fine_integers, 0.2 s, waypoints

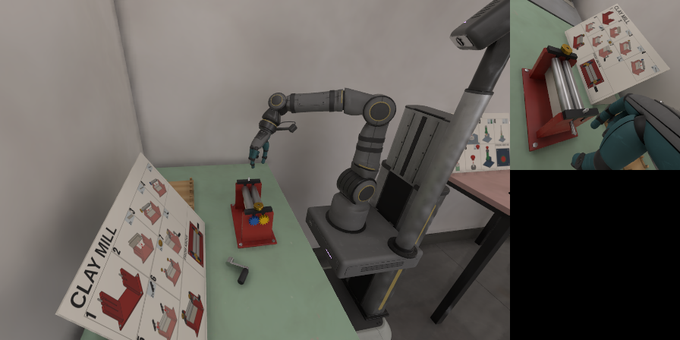R 394 -103 159, 0 1 -100, 81 59 0, 25, tips 13 13 104, 13 66 106, 6 37 62. Base. Camera 567 614 536, -19 -85 -48, -98 19 5
39427,-10338,15872,-14272,-27924,-126,2523,1295,1349,10426,1308,6570,10559,555,3693,6204,0,0,0

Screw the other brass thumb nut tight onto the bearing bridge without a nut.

38488,-15362,10765,-13193,-28525,-32,2557,1309,1317,10430,1310,6588,10561,556,3694,6215,8,-9,-1
